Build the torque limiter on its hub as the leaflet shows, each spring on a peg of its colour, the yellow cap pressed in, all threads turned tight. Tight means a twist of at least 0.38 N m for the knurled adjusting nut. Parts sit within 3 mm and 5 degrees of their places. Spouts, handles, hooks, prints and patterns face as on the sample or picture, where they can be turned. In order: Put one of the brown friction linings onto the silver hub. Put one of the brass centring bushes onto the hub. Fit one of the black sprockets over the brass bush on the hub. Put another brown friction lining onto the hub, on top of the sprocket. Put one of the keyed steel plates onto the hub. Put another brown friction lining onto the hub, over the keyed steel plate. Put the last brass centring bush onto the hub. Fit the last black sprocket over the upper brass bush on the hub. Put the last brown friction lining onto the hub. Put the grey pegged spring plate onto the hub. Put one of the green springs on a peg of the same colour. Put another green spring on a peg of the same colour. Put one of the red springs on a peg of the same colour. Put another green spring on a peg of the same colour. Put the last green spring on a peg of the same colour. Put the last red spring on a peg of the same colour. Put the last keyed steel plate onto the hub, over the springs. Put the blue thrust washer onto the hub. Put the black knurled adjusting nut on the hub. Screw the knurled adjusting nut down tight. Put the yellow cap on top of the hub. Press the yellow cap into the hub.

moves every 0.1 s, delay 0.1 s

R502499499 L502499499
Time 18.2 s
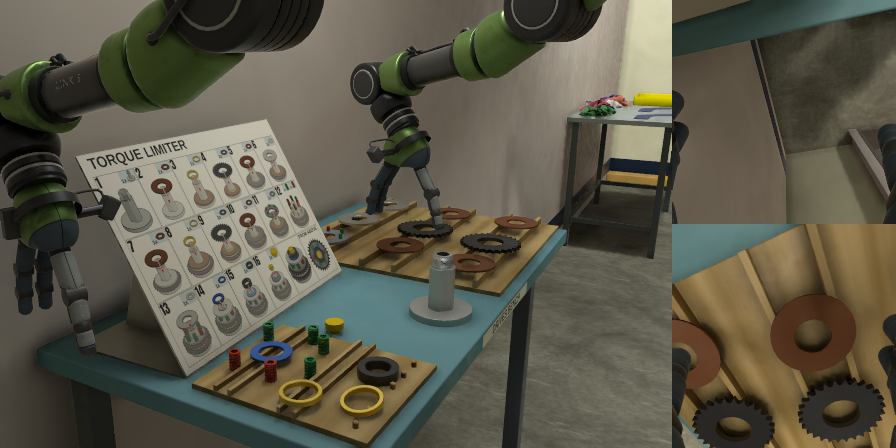C516 R531576524500600500432500573126t500425646i512574647m488574647e575490477 L423576412500600500568500427126t500575645i512426647m488426647e483491385

R502496499e497493503 L502496499e497494502
R501490499e497487503 L502490499e497488502
R501483499e497481503 L501483499e497481502
R501481499e497479503 L501481499e497479502
R502486499e497483503 L502486499e497483502
Re497489503 Le497489502
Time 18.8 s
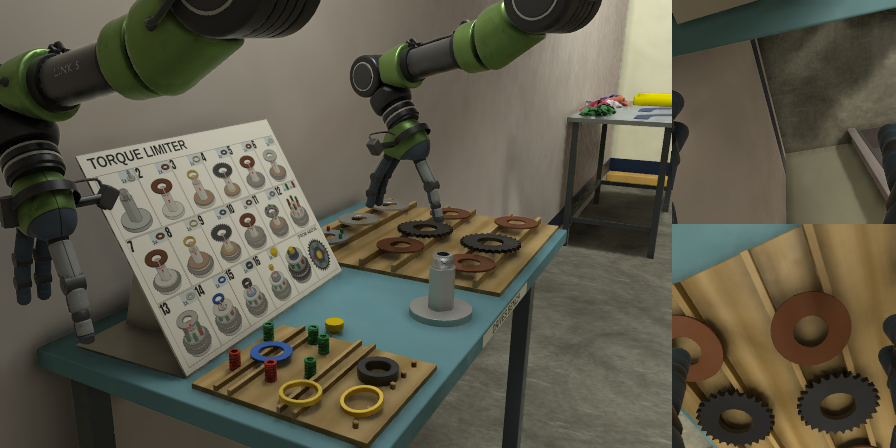C516 R531571524500600500432500573126t500425646i512574647m488574647e575485477 L423571412500600500568500427126t500575645i512426647m488426647e483486385

L502497500
hold
hold
hold
hold
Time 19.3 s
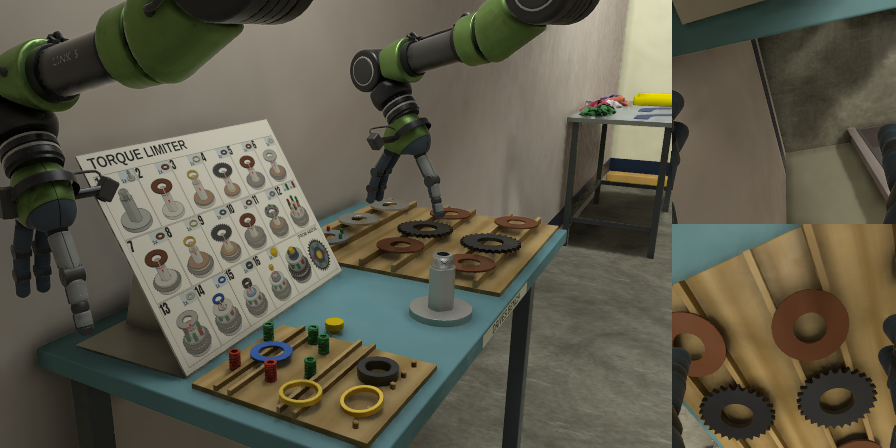C516 R531570524500600500432500573126t500425646i512574647m488574647e575484477 L423570413500600500568500427126t500575645i512426647m488426647e483485385

R502504503504509504500t500506500i500494500m500494500 L496502497503491505500
R505510508508520508500t500512500i500488500m500488500 L490507494506481509500
R515514506508532509500 L490509486507469510500
R527515499505540507500t500511499i500490499m500490499 L494509479507460508500
R539514489501546504500t500502500i500499500m500499500 L501508472506454505500
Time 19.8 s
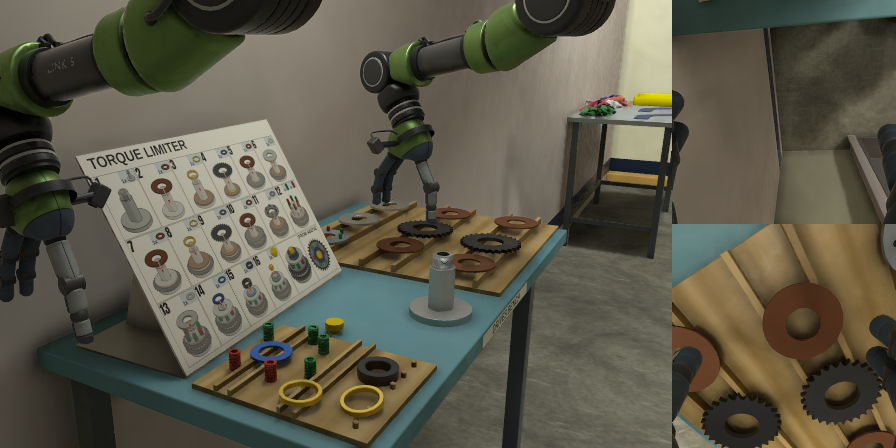C516 R532573526495600507446492584111t500435646i512563647m488563647e580489475 L420572411493600504579508439126t500575645i512426647m488426647e484488382

R548513481497548502500t500515501i500489501m500489501 L507508467505450503500
R553511474493548500500t500503500i500499500m500499500 L513507464504449500500
R556510470491547499500t500516501i500488501m500488501 L518505462504448497500
R555511470491547498500t500497499i500500499m500500499 L524504461503450494500
R553512472493546498500t500508500i500494500m500494500 L529503461503451492500
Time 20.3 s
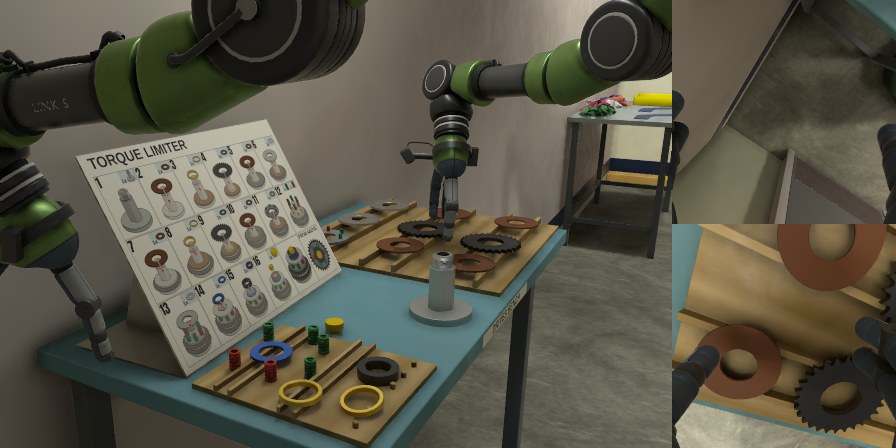C516 R550578519497600506509494599091t500447646i512555647m488555647e599503461 L422576398486599503599514505126t500575645i512426647m488426647e492497369

R548513476496545499500t500493499i500503499m500503499 L534503461502453490500
R542513481498543500500 L535502461501454489500
R534511485499537500500 L531503463501454492500
R527508489500529500500 L524505464501453495500
R517505493500518500500 L519507466501452498500
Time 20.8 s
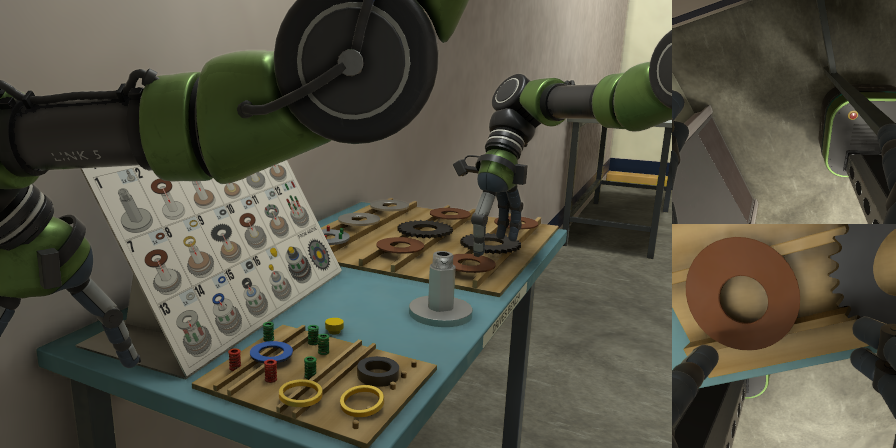C516 R569584509500600500566500575093t500444646i512554647m488554647e614510444 L434577382498600500575501567126t500575645i512426647m488426647e507505358

L516507466500451499500
L515507467500451500500
L515507467500451500500
L515507468500453501500
L514506469500455500500
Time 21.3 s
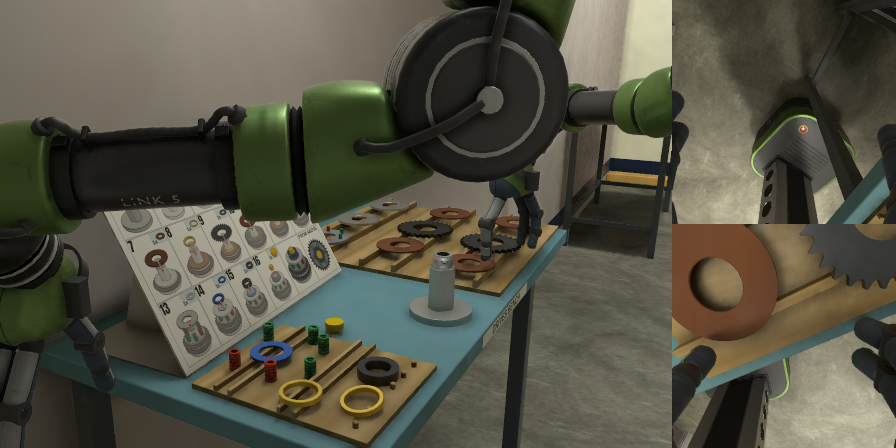C516 R573585507500600500577500564094t500443646i512555647m488555647e616511439 L441581367500600500507500600126t500575645i512426647m488426647e527510353

L513505473500460500500
L510504477500467500500
L507503485500479501500
hold
hold
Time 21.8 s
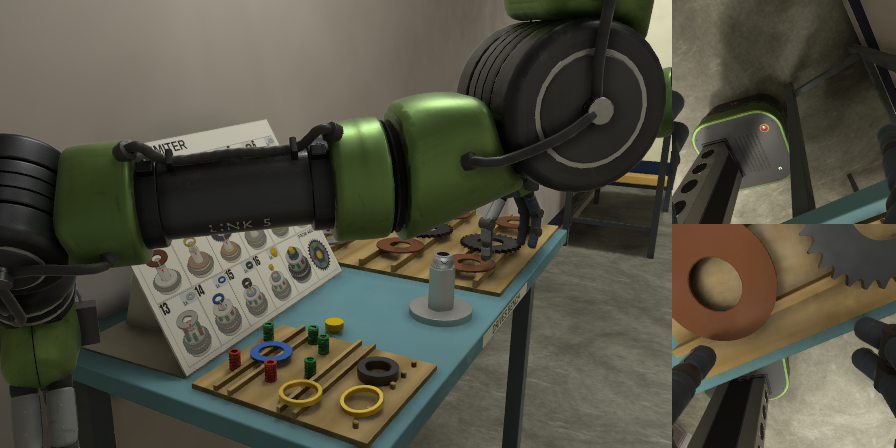C516 R573585507500600500577500564094t500443646i512555647m488555647e616511439 L445582357500600501461499592126t500575645i512426647m488426647e536511353

hold
hold
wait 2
R502499499 L501499499
hold
L501499499
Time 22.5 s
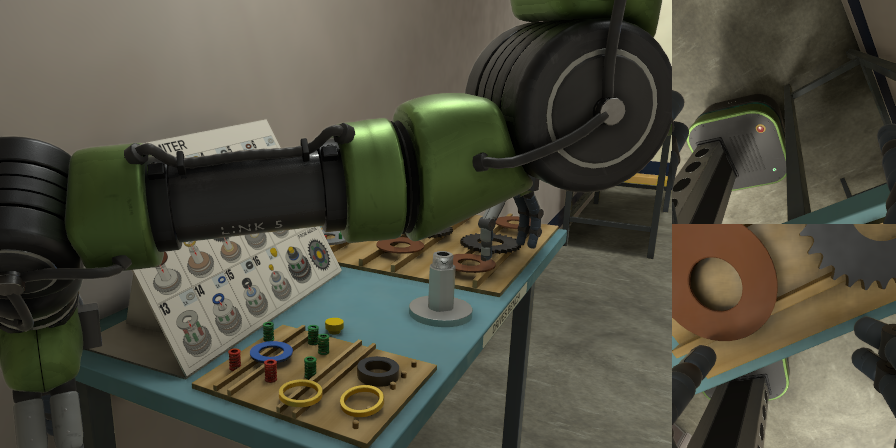C516 R573585507500600500577500564094t500443646i512555647m488555647e616511439 L445583357499600501459499591126t500575645i512426647m488426647e537511353

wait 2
B501498501
B503492504
B506482509
B510472514
B514463518
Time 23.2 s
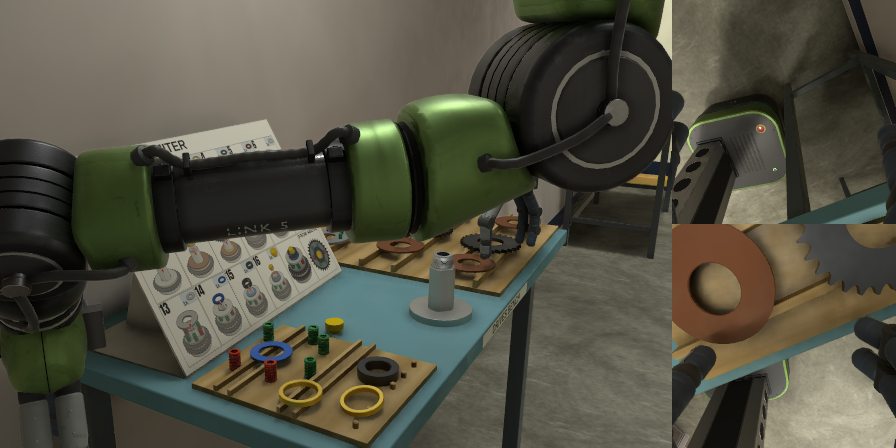C516 R573584510500600501576500565094t500443646i512555647m488555647e618511446 L447583358500600501457499590126t500575645i512426647m488426647e541511358

B517455522
B520449525
B522444528
B524439530
B525436532
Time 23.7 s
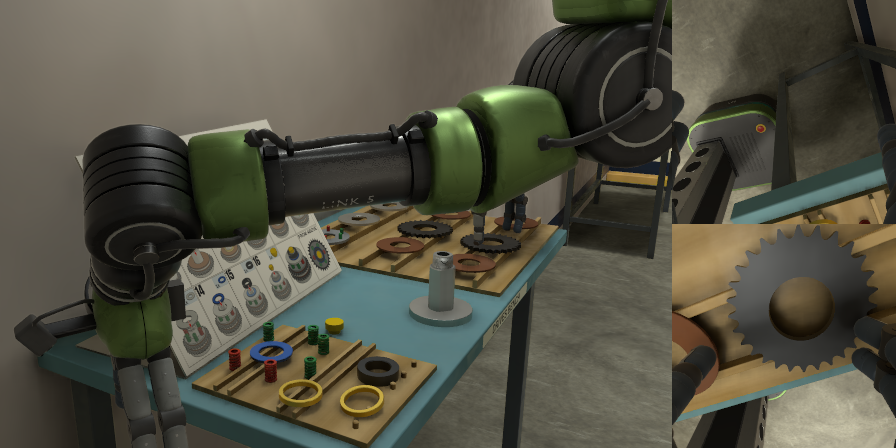C516 R573585531500600500571500571094t500443646i512555647m488555647e622511468 L460583370499600501450499587126t500575645i512426647m488426647e552511375

B526435533
B525435533
B525436532
B524439530
B522443528
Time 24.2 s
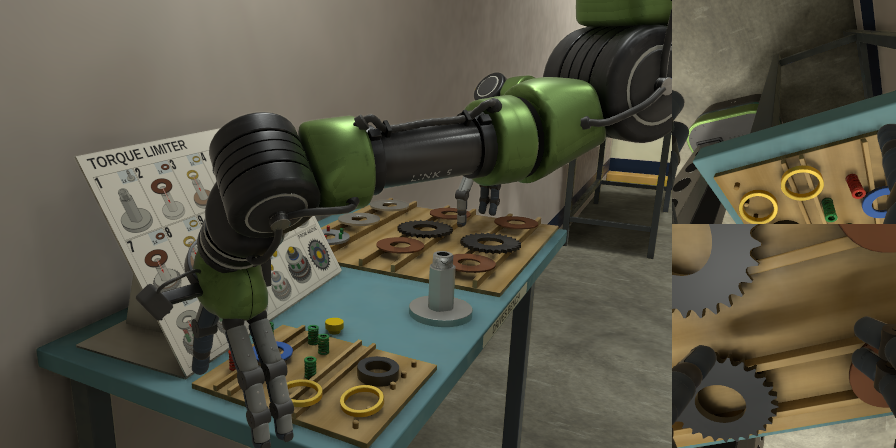C516 R569585564500600500561500579094t500443646i512555647m488555647e626511511 L478582389499600500440499580126t500575645i512426647m488426647e569511409

B519448526
B517455523
B514463519
B511471514
B507480509
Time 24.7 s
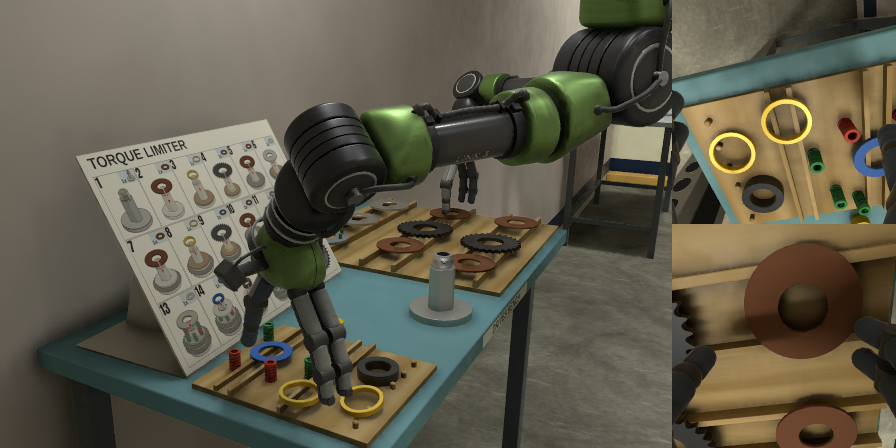C516 R565585584500600500554500584094t500443646i512555647m488555647e626511532 L488582403499600500433499575126t500575645i512426647m488426647e576511426

B504490505
hold
hold
hold
hold
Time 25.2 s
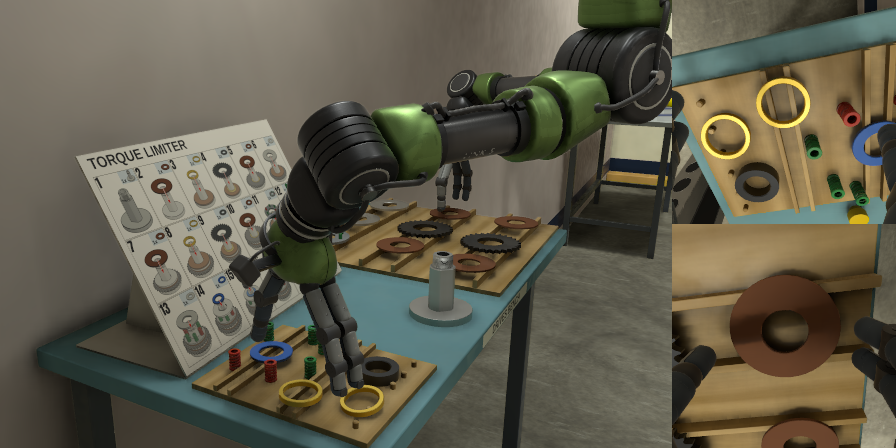C516 R564585588500600500553500585094t500443646i512555647m488555647e626511537 L490583405499600500432499573126t500575645i512426647m488426647e578511431

hold
hold
hold
hold
hold
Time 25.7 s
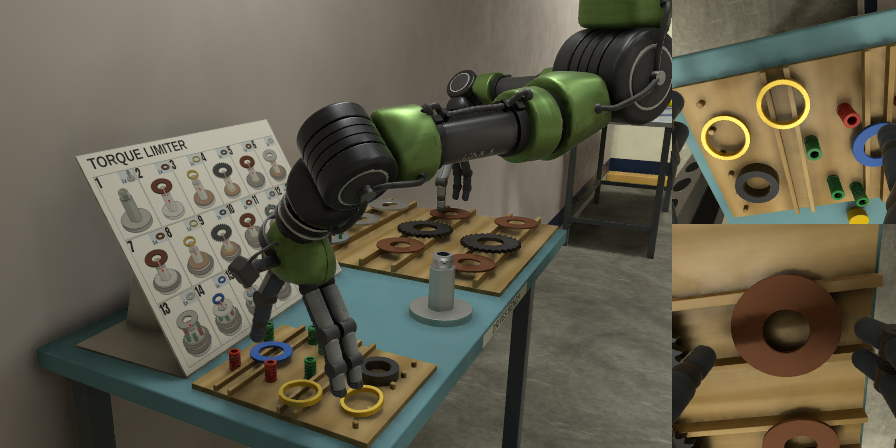C516 R564585588500600500553500585094t500443646i512555647m488555647e626511537 L490583405499600500432499573126t500575645i512426647m488426647e578511431

hold
hold
hold
hold
hold
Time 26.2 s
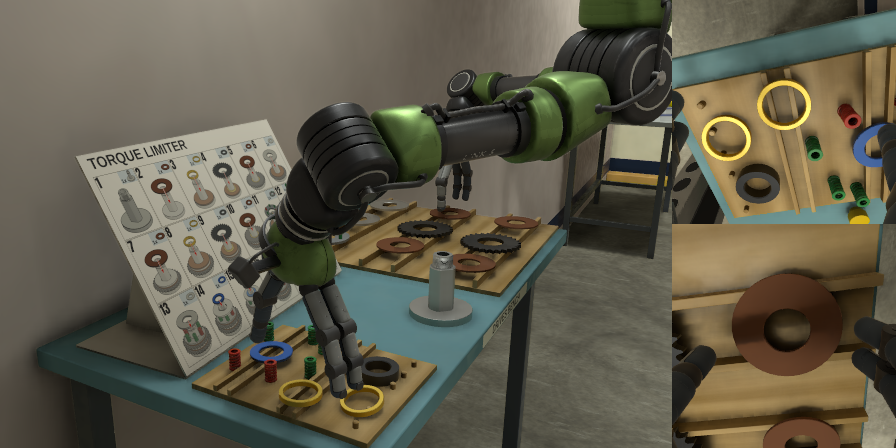C516 R564585588500600500553500585094t500443646i512555647m488555647e626511537 L490583405499600500432499573126t500575645i512426647m488426647e578511431

Lt500499500i500501500m500501500
R501501500 Lt500491500i500509500m500509500
R500502501 Lt500488500i500512500m500512500
R499505501 Lt500489500i500511500m500511500
R499507502 Lt500489500i500511500m500511500
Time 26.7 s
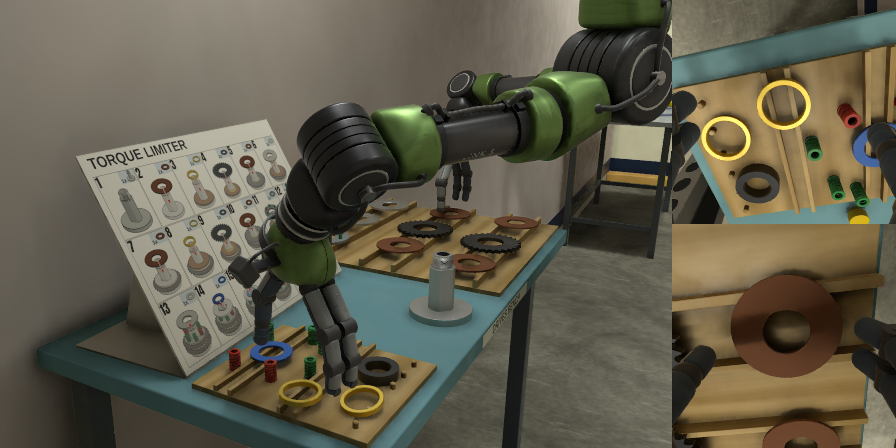C516 R564585588500600500553500585094t500443646i512555647m488555647e626511538 L490583405499600500432499573113t500566646i512436647m488436647e578511431

R500509501 Lt500489500i500511500m500511500
R501509501 Lt500489500i500511500m500511500
R501510500 Lt500489500i500511500m500511500
R501510499 Lt500489498i500511497m500511497
R501509499 Lt500489494i500511493m500511493
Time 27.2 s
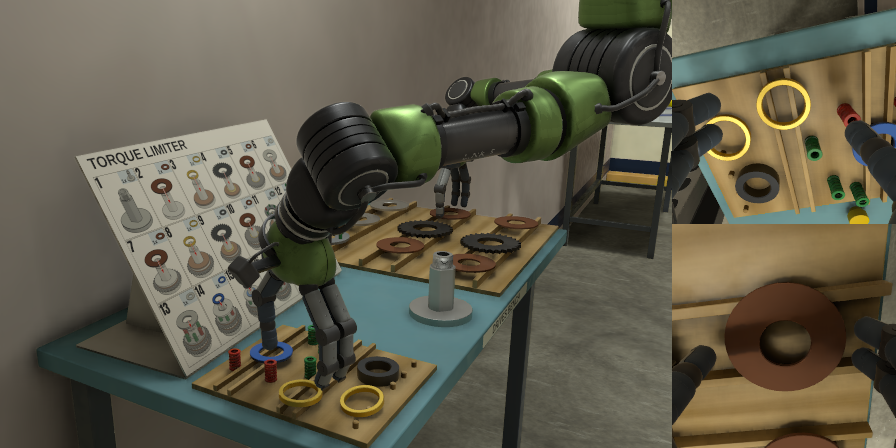C516 R563590589500600500553500585094t500443646i512555647m488555647e625510539 L490583405499600500432499573078t500548646i512453646m488453646e578511431

R501508499 Lt500488489i500512488m500512488
Lt500488485i500512486m500512486
Lt500493495i500502500m500502500
Lt500489496i500507498m500507498
Lt500497497i500503497m500503497
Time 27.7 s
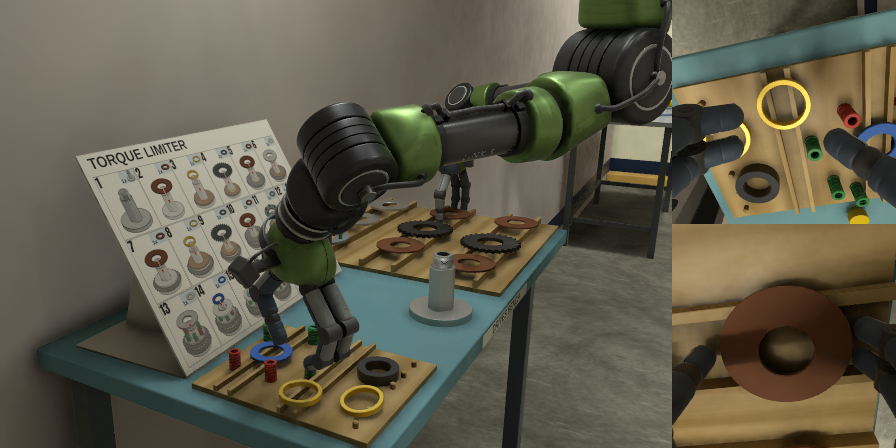C516 R563592589500600500553500585094t500443646i512555647m488555647e624510540 L490583405499600500432499573049t500533634i512466637m488466637e578511431

Lt500492496i500507495m500507495
Lt500486493i500511495m500511495
Rt500503500i500496500m500496500 Lt500502499i500499498m500499498
R501500500t500511500i500489500m500489500
Rt500503500i500498500m500498500
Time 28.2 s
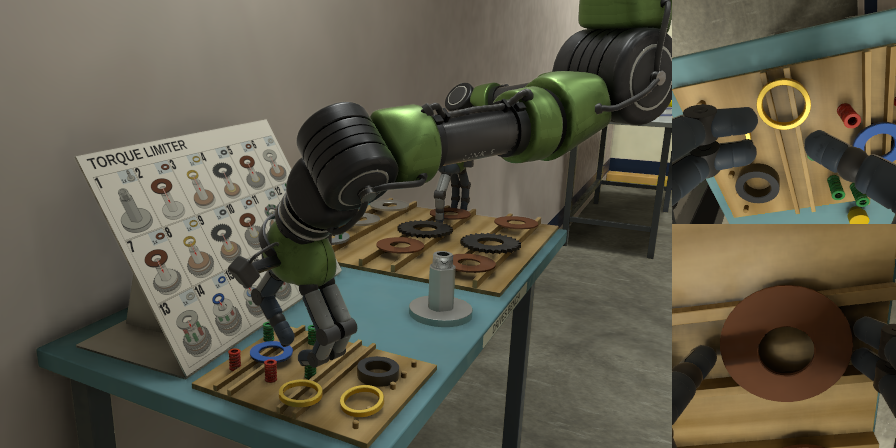C516 R563592589500600500553500585091t500445646i512553647m488553647e624510540 L490583405499600500432499573032t500524628i512475631m488475631e578511431

R501501500t500501500i500498500m500498500
Rt500502500i500498500m500498500 Lt500502500
R501500500t500507500i500494500m500494500
Rt500511500i500491500m500491500
Rt500511500m500491500
R501497500t500511500i500491500m500490500
R501492499i500491500
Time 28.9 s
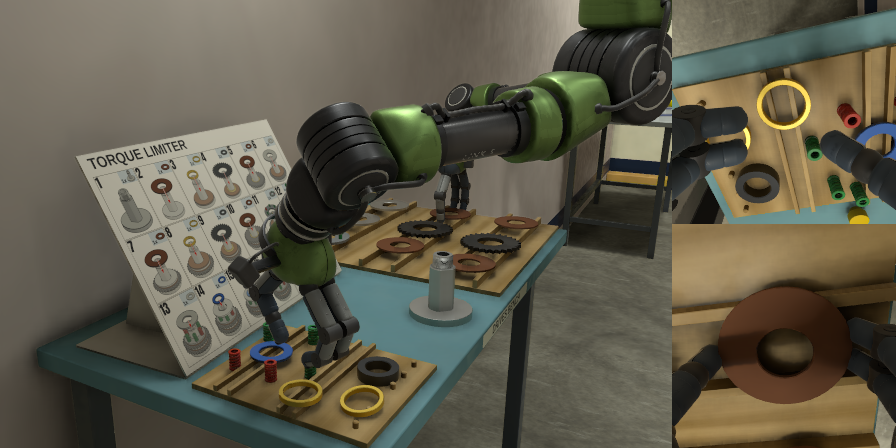C516 R563592589500600500553500585081t500450646i512548646m488549646e624510540 L490583405499600500432499573044t500531630i512470631m488470631e578511431

R500486497
R499481487
R496479474
R494481457
R491484443
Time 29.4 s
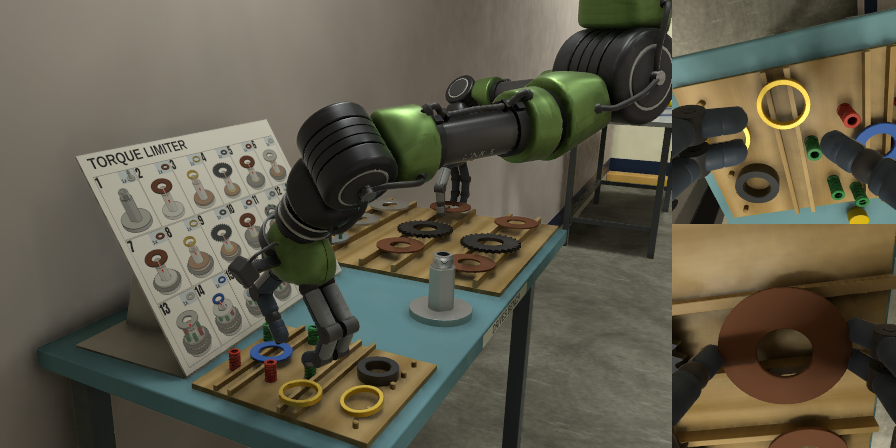C516 R563587586500600500553500585081t500450645i512548647m488548647e626511537 L490583405499600500432499573044t500531630i512470631m488470631e578511431

R489486431
R488487424
R487487420
R487488419
R487488419
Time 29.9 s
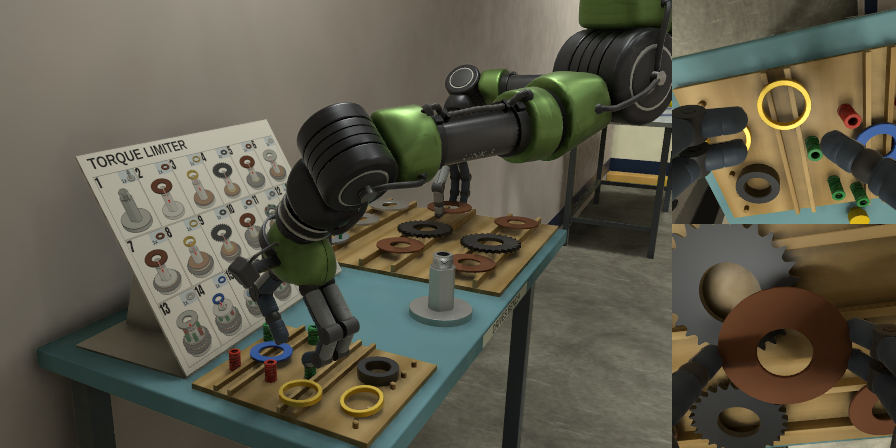C516 R557581559500600501553499585081t500450645i512548647m488548647e637511526 L490583405499600500432499573044t500531630i512470631m488470631e578511431

R487488419
R487487418
R487487418
R487487418
R486487418
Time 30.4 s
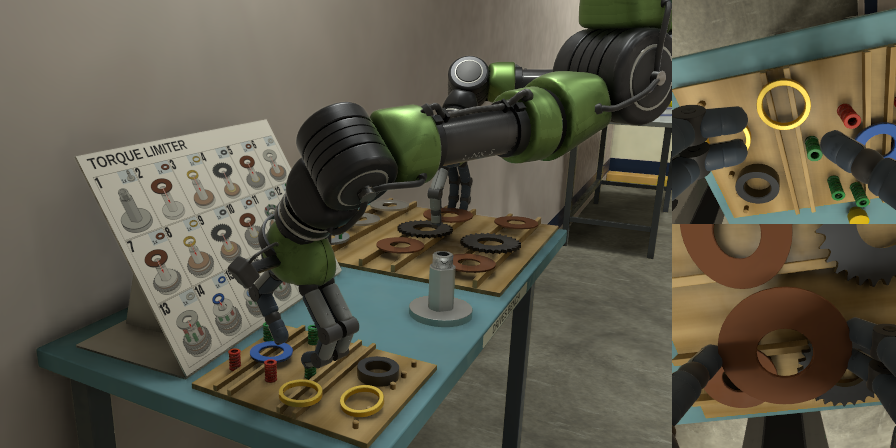C516 R550576522500600501553499585081t500450645i512548647m488548647e644511529 L490583405499600500432499573044t500531630i512470631m488470631e578511431

R486488418
R486488418
R487488420
R487488423
R489492432
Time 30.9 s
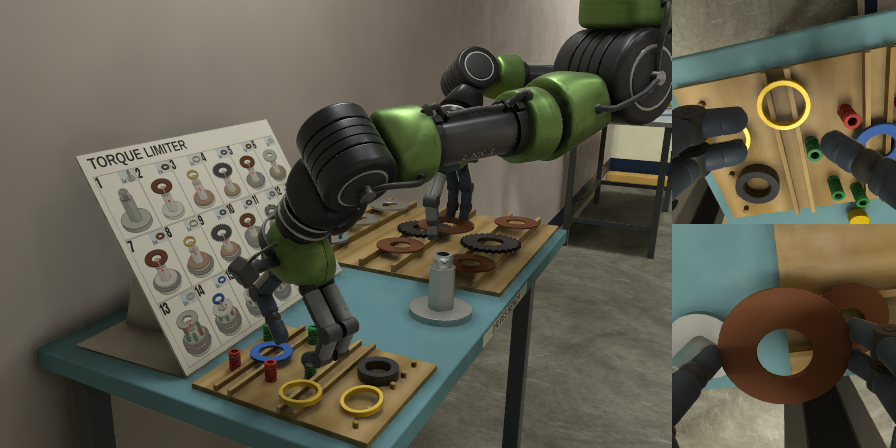C516 R543571489500600501553499585081t500450645i512548647m488548647e633511529 L490583405499600500432499573044t500531630i512470631m488470631e578511431

R490496442
R493503458
R496508472
R499508485
hold
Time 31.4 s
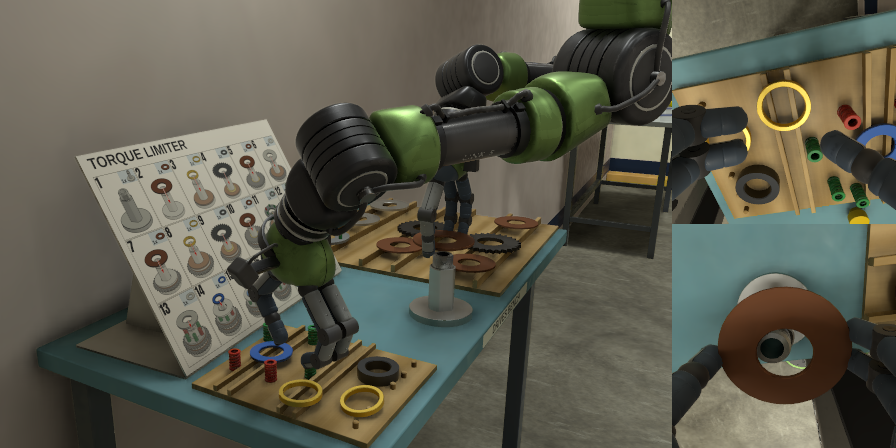C516 R539571470500600501553499585081t500450645i512548647m488548647e625511525 L490583405499600500432499573044t500531630i512470631m488470631e578511431

hold
hold
hold
R502503500 L501503500500500499500
R502507500 L502508501501499498500
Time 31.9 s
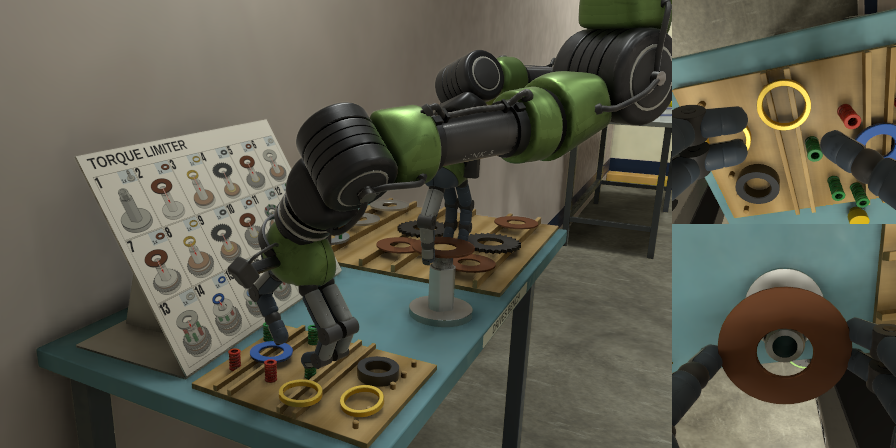C516 R539572468500600500553500585081t500450645i512548647m488548647e624511524 L490583405500600500432499573044t500531630i512470631m488470631e578511431

R502511500 L502513501
R501514500 L502515501
R501516501 L502517501
R501519501 L502518501
R502521501 L502518501
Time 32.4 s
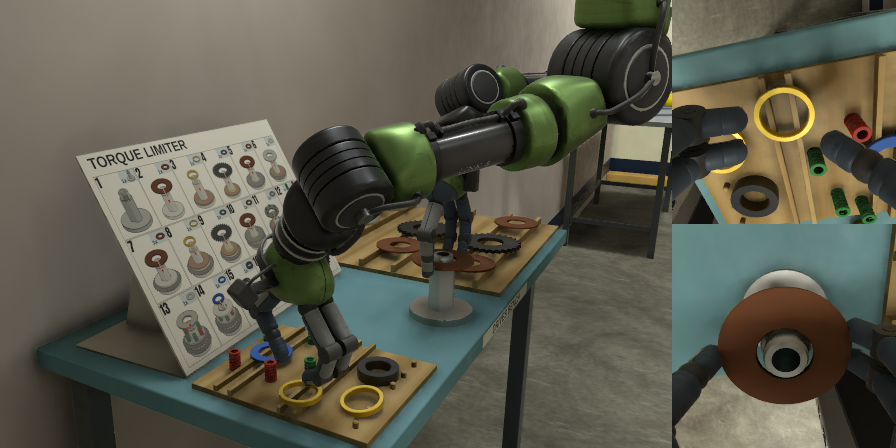C516 R539577468500600500553500585081t500450645i512548647m488548647e624511524 L490589405501600501431500573044t500531630i512470631m488470631e576511430

R502524500 L502515500
R502526500 L502512500
R501527500 L501508500
R501525500 L501505501
R501522501 L501502501
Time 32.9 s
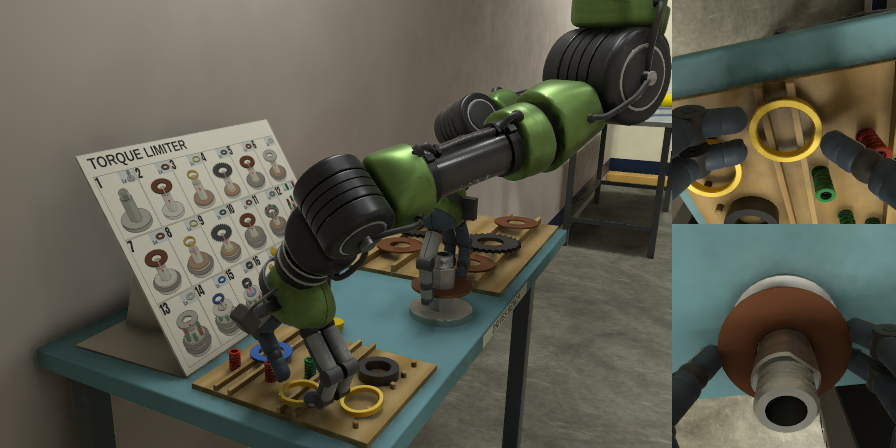C516 R539588468500600500553500585081t500450645i512548647m488548647e622510523 L490595405501600501431500573044t500531630i512470631m488470631e575511429

R502517501
R502512501
hold
R501503500
hold
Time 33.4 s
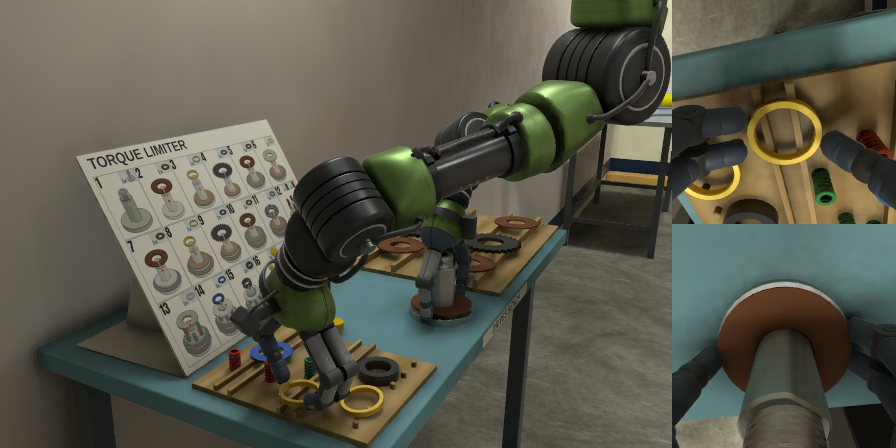C516 R539594468500600500553500585081t500450645i512548646m488548646e620510522 L490595405501600501431500573044t500531630i512470631m488470631e575511429

hold
hold
Rt500505500i500495500m500495500 Lt500492500i500508500m500508500
R501502500t500499500i500499500m500499500 L501500500t500488500i500512500m500512500
Rt500498500i500501500m500501500 Lt500488500i500512500m500512500
Rt500497500i500503500m500503500 Lt500499499i500500499m500500499
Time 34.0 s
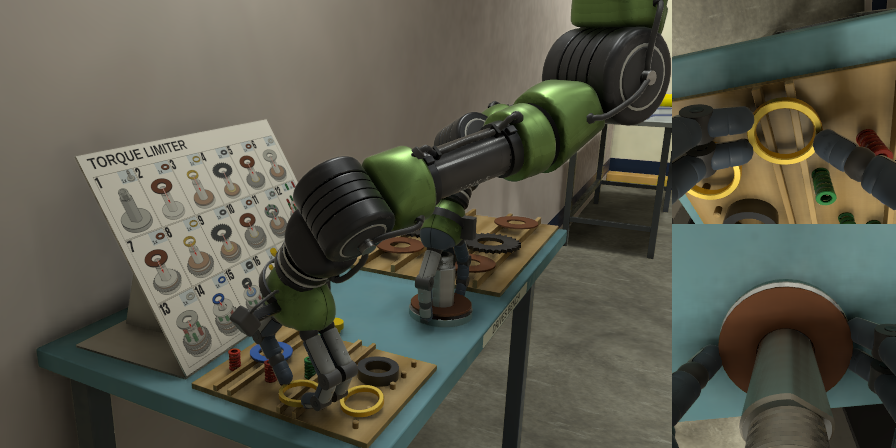C516 R539594468500600500553500585084t500449645i512549646m488550646e620510522 L490595405501600501431500573034t500526631i512475632m488475632e574511429

R502500501t500496500i500504500m500504500 Lt500496496i500502497m500502497
R502496501t500492500i500508500m500508500 Lt500493494i500504496m500504496
R502487501499501500500t500485500i500517500m500516500 L501500501
R501479502499503500500t500488500i500513500m500513500 L502498501t500491497i500507498m500507498
R502475513500507500500m500508500 L502496500t500492497
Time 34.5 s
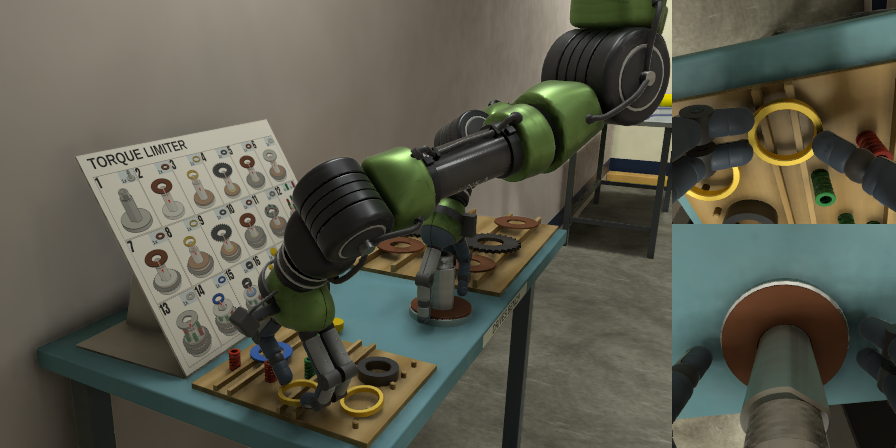C516 R539592468500600500553500585107t500438646i512562647m488562647e620510522 L490595405501600501431500573035t500526628i512474630m488474630e575511429

R503475526500512500500 L502494500
R504481544500516500500 L500493501
R504488558500520500500 L500493504499501501500
R504495569500522500500 L499491507498501502500
R504499574500524500500 L498488510498502503500
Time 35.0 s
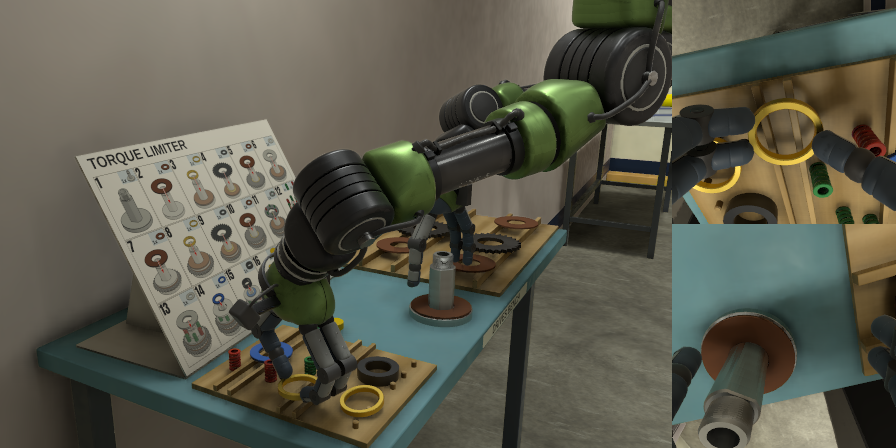C516 R540584483500600499569500573116t500433645i512566646m488566646e629511527 L490593406501600501432500573034t500526629i512474631m488474631e575511430

R504500576501524500500 L496484513498502504500
R504501577501525500500 L496481517498503505500
R505501577501525500500 L496478521497503505500
R505501578501525500500 L496475525497504506500
R505501578501525500500 L497473530497504506500
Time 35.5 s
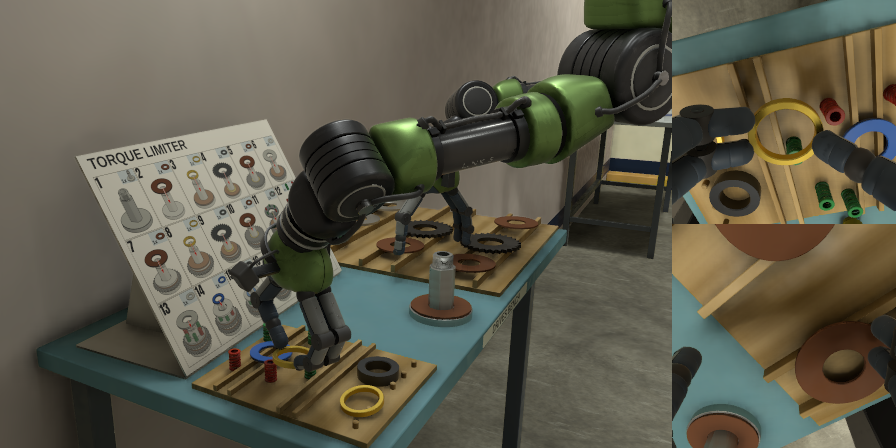C516 R542584517500600499591500541116t500433645i512566646m488566646e642511530 L488585413494600497435499576034t500526629i512474631m488474631e581511433

R505501577501525500500 L498471533498505507500
R505502574501523500500 L501470537498505507500
R504502569501522500500 L504470539499506506500
R504501560501519500500 L507471542499506506500
R503501551501516500500 L511472543500506505500
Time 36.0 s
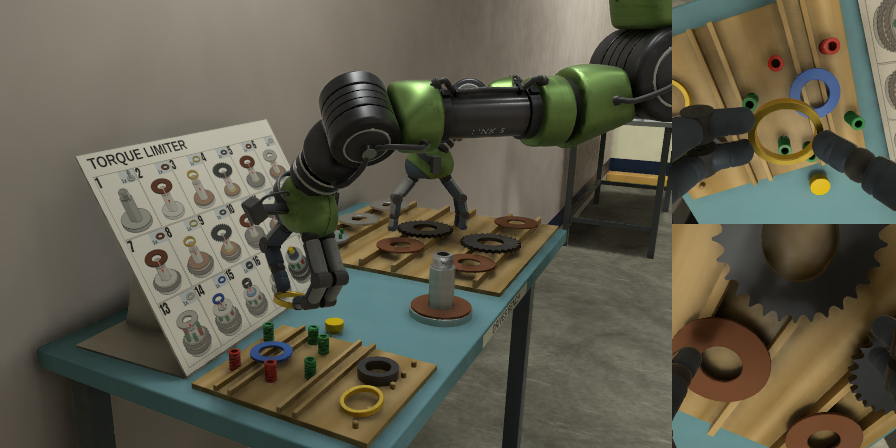C516 R544585544500600498599500513116t500433645i512566646m488566646e644511527 L488575426486599495440496580034t500526629i512474631m488474631e589511434

R503500539501513500500 L515475545501506505500
R502500529501509500500 L519477545501507504500
R501500518501506500500 L524481544502507502500
R501500509 L528485543502507501500
L532489541503507500500
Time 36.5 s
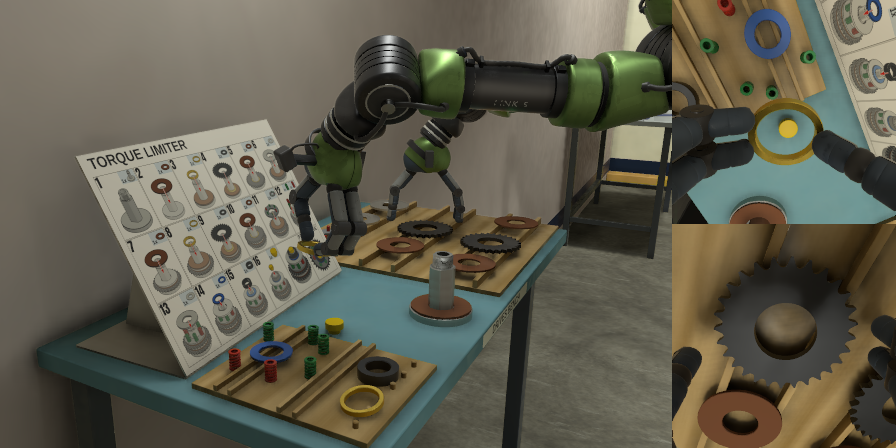C516 R545585558500600499600500497116t500433645i512566646m488566646e641511526 L496564447480598497449492586034t500526629i512474631m488474631e603508432

L535493538502507499500
L538497535502507497500
L540501531502507496500
L541504527502507495500
L542507524501507494500
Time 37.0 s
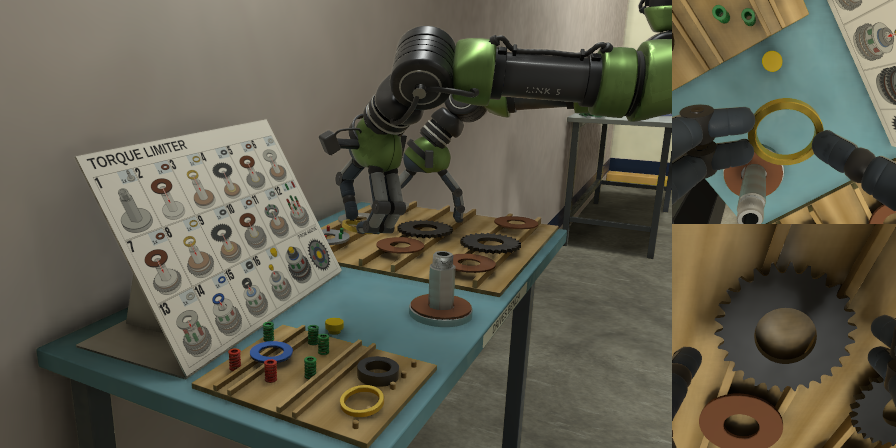C516 R545585558500600499600500497116t500433645i512566646m488566646e641511526 L512564461484599501457492590034t500526629i512474631m488474631e613505425

L541509520500506494500
L541512516500506493500
L538513512500505493500
L535513509500505494500
L532513506499504494500
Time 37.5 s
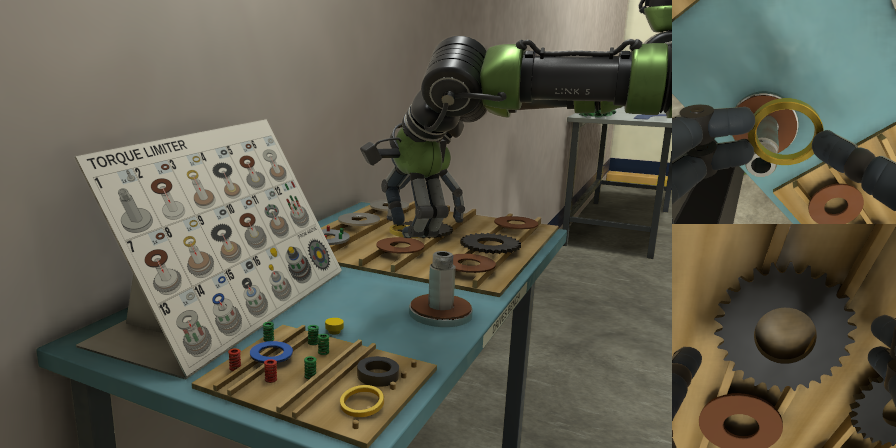C516 R545585558500600499600500497116t500433645i512566646m488566646e641511526 L528568467492600502464496593034t500526629i512474631m488474631e617502416

L529512504499504495500
L524511503499503495500
L520509502499502496500
L514506501499502497500
L509504500
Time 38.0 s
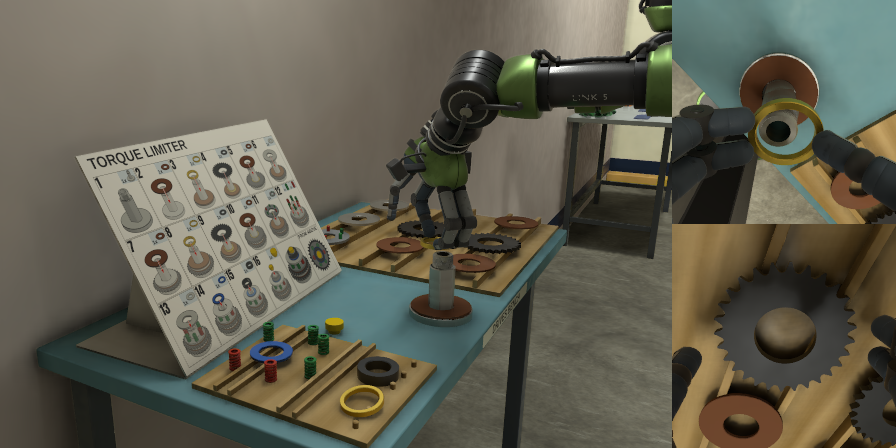C516 R545585558500600499600500497116t500433645i512566646m488566646e641511526 L537572468499600500468499595034t500526629i512474631m488474631e619501412

L505502500
hold
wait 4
R500499499
L500500499
hold
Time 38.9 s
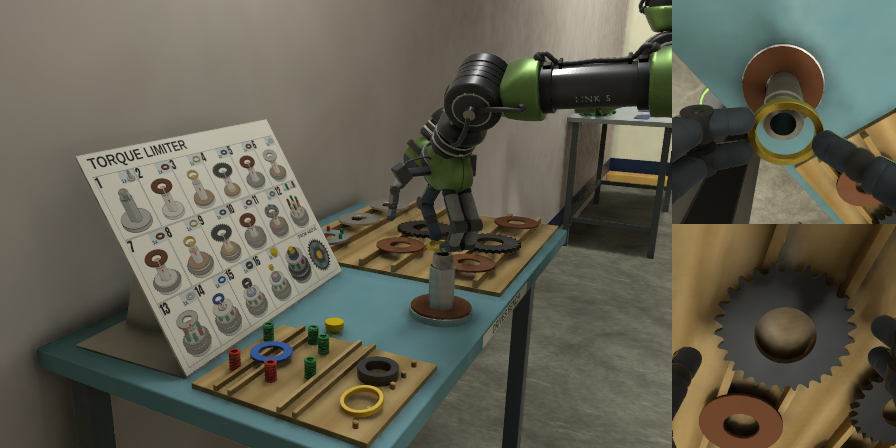C516 R545585558500600499600500497116t500433645i512566646m488566646e641511526 L539573468500600500469500595034t500526629i512474631m488474631e619500411

hold
hold
R500504500 L501503499
R501509501501500500500 L501506498
R501513501 L501511498
R501515500 L501513499
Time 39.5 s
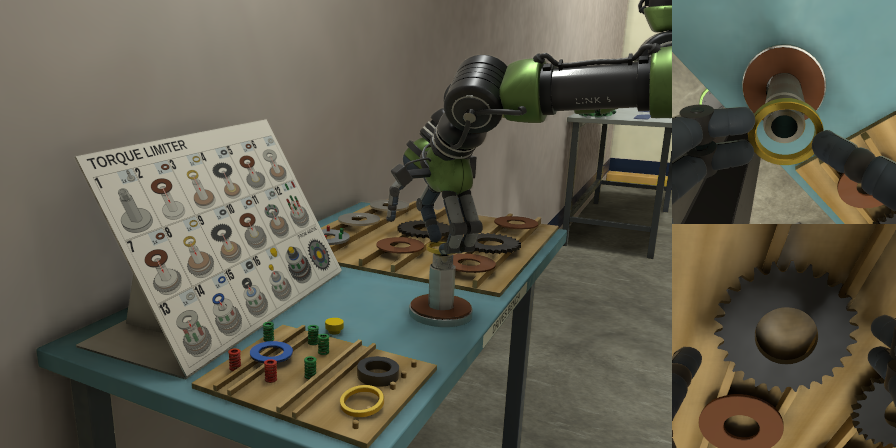C516 R545586558500600499600500497116t500433645i512566646m488566646e640511526 L539574468500600500469500595034t500526629i512474631m488474631e619500411

R501513500 L501516500t500492498i500507497m500508497
R500511500 L501518500
L501521500
R500503500 L501523500
L500525500
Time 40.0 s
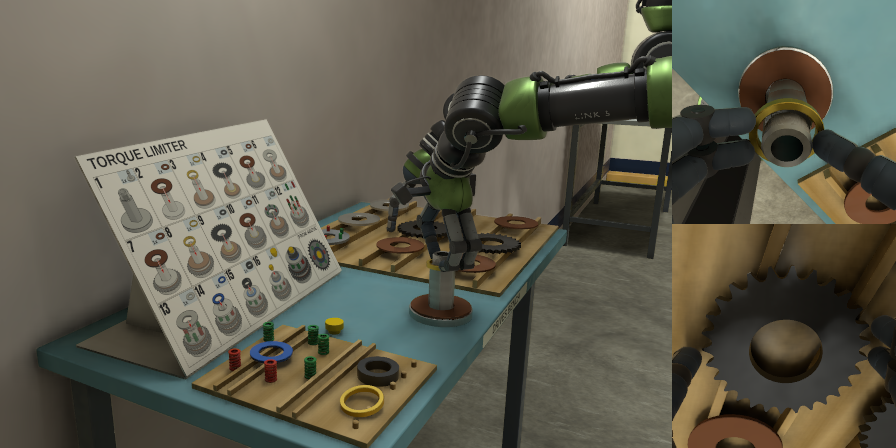C516 R545592558500600500600500497116t500433645i512566646m488566646e639511527 L539582468500600500469500595034t500526630i512475630m488475631e617501412

L501526500
L501524500
L501521500
L500516499
L500512499
